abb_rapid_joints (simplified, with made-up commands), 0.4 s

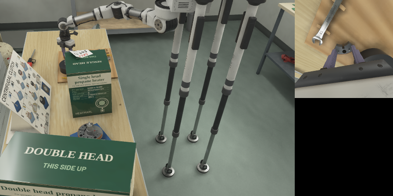R joints 55 84 -104 59 -88 75 129, 824 -273 43, 0 0 -100, -83 56 0, 46. Torso joints 676. Base. Camera 556 1378 1035, -14 -76 -64, -99 13 6
MoveAbsJ [54.5,84.1,-104.4,59.3,-87.5,74.7,128.9], v10, fine, tool0;
g_MoveTo 46.1;
Set_torso [676.2];
Set_base [0.0,0.0,0.0];

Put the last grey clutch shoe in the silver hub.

g_MoveTo 25.1;
Set_base [0.1,-0.1,0.0];
